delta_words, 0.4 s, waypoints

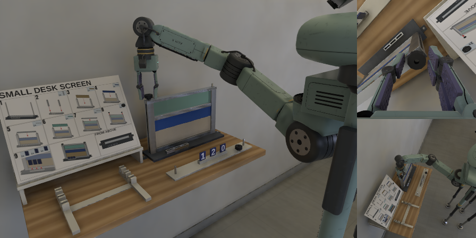R -124 242 957, 0 100 -1, -100 0 6, 41. Base. Camera 1310, -1 34 94, 100 3 0

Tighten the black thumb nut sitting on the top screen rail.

R up 1 ccw 49 B500500500
